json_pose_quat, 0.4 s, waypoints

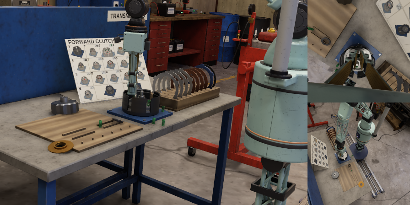R 566 272 94, -1 0 -100, 50 -87 -1, 10. Camera -522 1673 535, 55 -79 -27, -81 -59 8
{"arm": {"position": [0.566, 0.272, 0.094], "rotation": [0.003, -0.966, -0.260, 0.003], "gripper": 0.010}}

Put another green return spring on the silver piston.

{"arm": {"position": [0.566, 0.273, 0.086], "rotation": [0.000, -0.966, -0.260, 0.001], "gripper": 0.000}}
